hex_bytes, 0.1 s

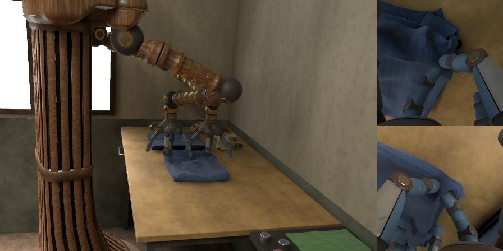R -61 624 1751, 0 100 0, 20 0 98, 6, tips 0 -15 175, 115 0 177, 0 11 174, -116 0 177. L 149 626 1785, 0 100 0, 20 0 98, 1, tips 0 12 175, 116 0 177, 0 -9 173, -115 0 177. Base. Camera 1484, 2 26 97, 100 -7 0

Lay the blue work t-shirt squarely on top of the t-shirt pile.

7FC7FF7B4800800800FFF8008008008008008008008008008008008007FD7EC7B1800800800FFF8008008008008008008008157F9800800800800800800
